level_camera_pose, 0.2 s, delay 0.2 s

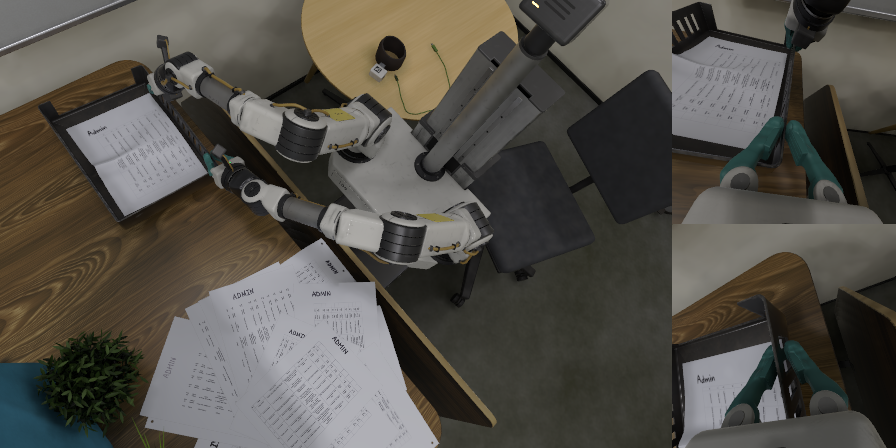R -279 941 683, -51 80 31, 75 24 62, 3. L -121 921 488, -61 42 67, 77 12 63, 2. Camera 1046, 18 92 34, 98 -19 0
R430735421449580531575524562003 L470730372439542567577512563002

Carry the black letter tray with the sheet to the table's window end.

R413735421448580531575525561000 L452730372438542567577513563000
